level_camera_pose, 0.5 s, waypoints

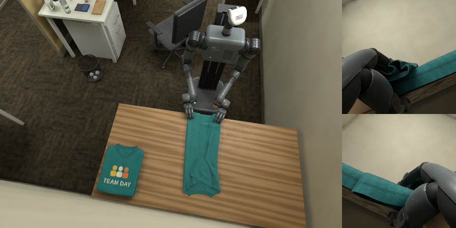R 171 1566 678, 15 32 -94, -6 -94 -33, 32, tips 17 22 123, 26 70 125, 6 72 126, -15 71 121. L 375 1566 646, -46 31 -83, 5 94 33, 32, tips 17 -22 123, 26 -71 125, 6 -72 125, -15 -73 121. Base. Camera 1557, 0 91 41, 100 0 0
R543892420515532406494406467032t500500500i500500500m500500500r500500500 L594891412454531417505594533032t500500500i500500500m500500500r500500500 B500500500

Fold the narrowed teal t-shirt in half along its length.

R544893424515533407494406466018t500499501i500496498m500494499r500498500 L594892416454532417505594534029i500501500m500504499r500501500
